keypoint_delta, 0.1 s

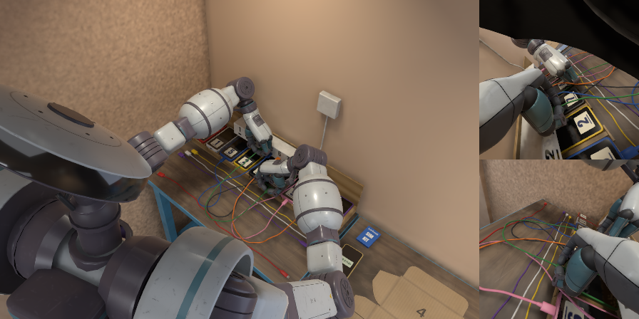R 90 1139 924, -12 99 -8, -75 -3 67, 0, tips 26 45 134, 28 69 136, 9 56 78. L 59 1076 1060, 1 100 -1, -70 2 72, 0, tips 27 -46 133, 28 -66 135, 9 -54 88. Base. Camera 1177, -1 72 69, 100 1 0

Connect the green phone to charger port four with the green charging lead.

R506501505500499500500499500t502525485i504477484m500500500 L507501505496500503502500497t497496499i500503498m500500500 B500500500
